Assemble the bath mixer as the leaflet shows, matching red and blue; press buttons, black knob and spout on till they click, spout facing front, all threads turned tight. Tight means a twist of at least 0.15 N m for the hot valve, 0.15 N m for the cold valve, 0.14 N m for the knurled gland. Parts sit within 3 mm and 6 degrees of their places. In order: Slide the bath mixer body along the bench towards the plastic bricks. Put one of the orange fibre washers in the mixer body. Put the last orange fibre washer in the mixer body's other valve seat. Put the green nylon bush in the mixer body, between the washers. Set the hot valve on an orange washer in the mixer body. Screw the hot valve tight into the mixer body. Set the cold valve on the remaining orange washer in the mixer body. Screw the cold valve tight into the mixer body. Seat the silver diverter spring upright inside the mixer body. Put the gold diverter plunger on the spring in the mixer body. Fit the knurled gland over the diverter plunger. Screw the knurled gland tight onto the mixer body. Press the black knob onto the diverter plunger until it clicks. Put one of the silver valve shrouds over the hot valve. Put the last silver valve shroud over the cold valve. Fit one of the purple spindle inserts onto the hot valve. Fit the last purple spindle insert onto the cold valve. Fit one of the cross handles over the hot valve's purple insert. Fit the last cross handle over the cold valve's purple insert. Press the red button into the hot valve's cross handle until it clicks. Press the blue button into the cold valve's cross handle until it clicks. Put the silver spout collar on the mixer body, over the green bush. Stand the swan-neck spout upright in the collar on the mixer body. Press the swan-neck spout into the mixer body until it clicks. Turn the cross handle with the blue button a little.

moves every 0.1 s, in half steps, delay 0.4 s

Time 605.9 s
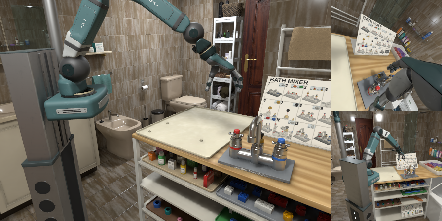C518 R555548463500600500600500490096t515488623i521606624m504606625e450450470

hold
hold
hold
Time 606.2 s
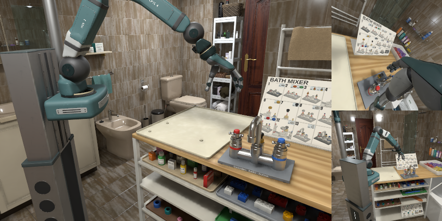C518 R555548463500600500600500490096t515488623i521606624m504606625e450450470

hold
hold
hold
hold
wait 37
done
